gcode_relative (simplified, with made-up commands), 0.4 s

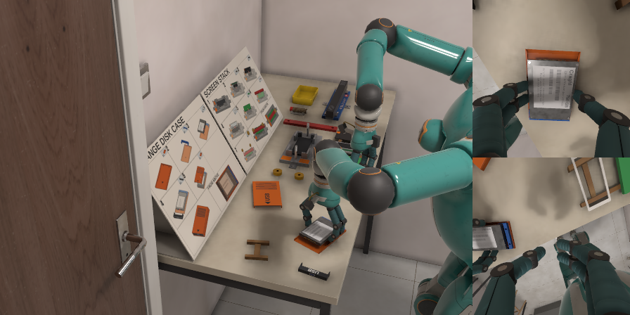R 331 66 118, 0 0 -100, -38 -93 0, 17, tips 0 -18 145, 12 17 147, -12 16 147. L 394 231 26, 0 0 -100, 93 -37 -1, 66, tips 0 42 145, 12 -41 147, -12 -41 147. Base. Camera 163 1484 1010, 30 -80 -52, -94 -35 0

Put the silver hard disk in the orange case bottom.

T1 G91 G1 X0.0 Y0.0 Z0.0 A0.0 B0.0 C0.0 S17.3
T2 G91 G1 X0.0 Y-0.1 Z-6.8 A0.0 B0.0 C0.0 S50.5
